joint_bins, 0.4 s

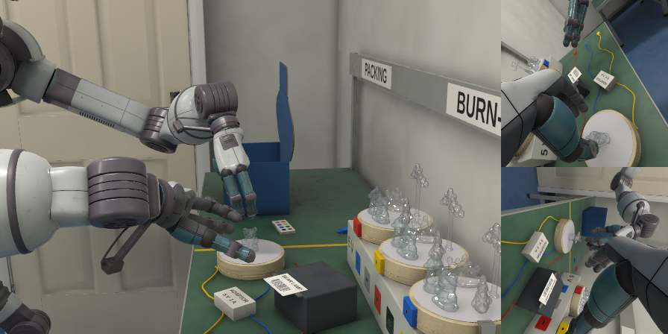R joints 24 75 2 98 -47 49 42, 700 -503 188, 85 16 -50, -19 98 0, 119, tips 21 -14 152, 30 130 154, 6 130 154. L joints 88 13 -62 95 57 -72 -11, 709 -210 143, 18 3 -98, -22 98 -1, 56, tips 22 -20 153, 30 -96 155, 6 -97 154. Torso joints 442. Base. Camera 699 -1382 538, 3 97 -25, 100 -4 -2

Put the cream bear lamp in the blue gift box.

128 128 128 128 128 128 128 255 128 128 128 128 128 128 128 128 128 124 130 122 131 117 137 119 102 128 124 128 128 132 128 128 131 128 128 128 128 128
